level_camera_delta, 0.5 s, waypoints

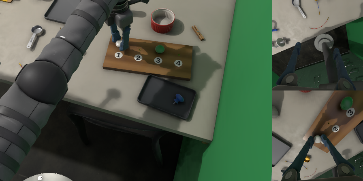R -53 666 553, 0 100 0, 59 0 -81, 30. L -406 512 405, 0 100 0, 64 0 -77, 124. Camera 710, 0 88 48, 100 0 0

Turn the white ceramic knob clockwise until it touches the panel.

R500502500500500500512 L500500500
